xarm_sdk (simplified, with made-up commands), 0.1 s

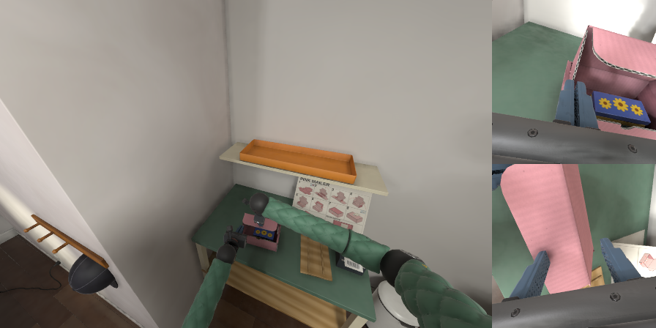R 795 -35 207, 44 -11 -89, 87 -22 45, 68. L 789 78 121, 94 -23 -27, -23 -97 2, 3. Base. Camera 154 4 909, 86 6 -51, 7 -100 0
right.set_servo_cartesian([794.9, -35.4, 207.3, 153.2, 0.1, 75.9])
right.set_gripper_position(525)
left.set_servo_cartesian([788.5, 78.3, 121.4, 175.9, -74.4, -9.4])
left.set_gripper_position(20)
base.move(0.0, 0.0, 0.0)

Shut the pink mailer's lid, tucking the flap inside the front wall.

right.set_servo_cartesian([793.9, -35.2, 207.8, 153.1, 0.2, 75.9])
right.set_gripper_position(526)
left.set_servo_cartesian([785.3, 95.2, 125.1, 178.0, -73.5, -16.2])
left.set_gripper_position(1)
